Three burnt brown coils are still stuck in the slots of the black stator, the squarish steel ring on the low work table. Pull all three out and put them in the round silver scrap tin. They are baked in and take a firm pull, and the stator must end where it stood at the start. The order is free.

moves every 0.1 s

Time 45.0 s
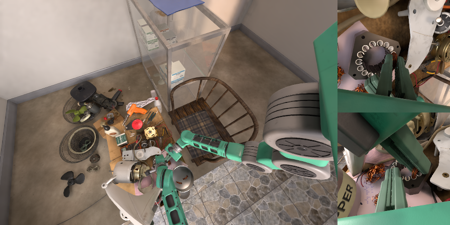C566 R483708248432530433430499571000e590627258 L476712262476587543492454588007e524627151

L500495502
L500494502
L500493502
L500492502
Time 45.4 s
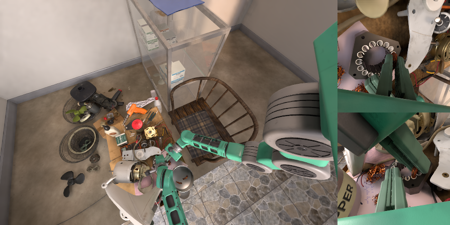C566 R483708248432530433430499571000e590627258 L476711262475587543492454588007e524627150

L500491502
L500489502
L500486502
L500486500
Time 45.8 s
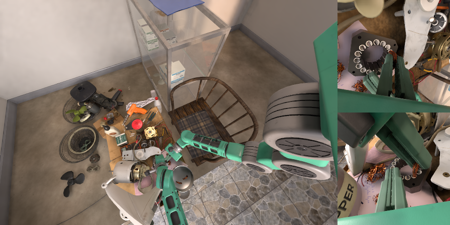C566 R483708248432530433430499571000e590627257 L476708262476587544492453588007e524627150

L500483500
L500482498
L502483497
L503487496
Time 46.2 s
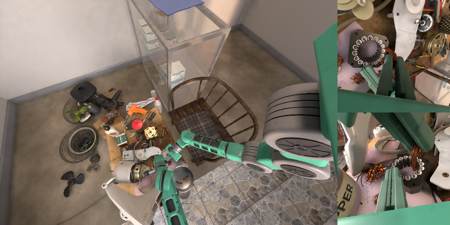C566 R483708248432530433430499571000e590627258 L476700262475586544492453588007e525626148

L502492498
L501498498
hold
hold
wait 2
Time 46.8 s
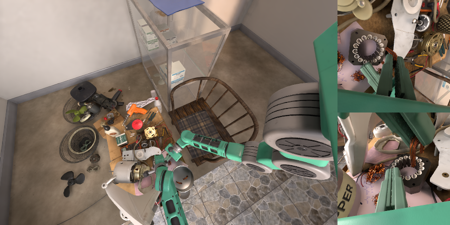C566 R483708248432530433430499571000e590627258 L476699262475586544492453588007e525625147

L506490496
L512478491
L523472484
L533475479
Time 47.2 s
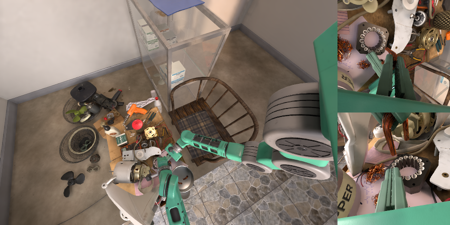C566 R483708248432530433430499571000e590627257 L481692259475586544492453588007e526623142

L541483477e497493466
Re500499501 L546493476e491500465
Re499496501 L547500474e484503467
Re499496502 L546502475e478501471
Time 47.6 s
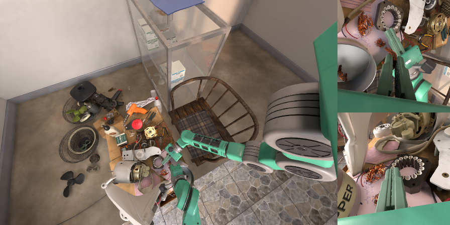C566 R483707248432530433430499571000e589626258 L501686248475586544492453588007e523620127

L540514477
L533526481
L520538489
L509544496
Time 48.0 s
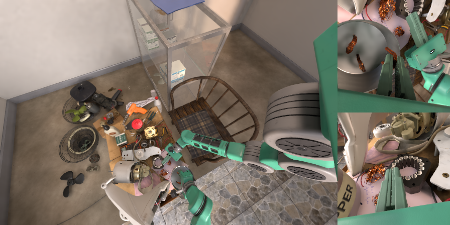C566 R483707248432530433430499571000e589625258 L512697242475586544492453588007e514619122

L503541499
L501533498
L501520498
L501510499500500500511
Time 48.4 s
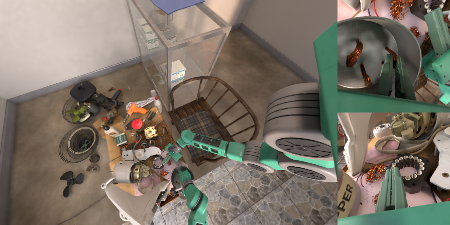C566 R483707248432530433430499571000e589625258 L512708242475586544492453588007e514622125

hold
hold
hold
hold
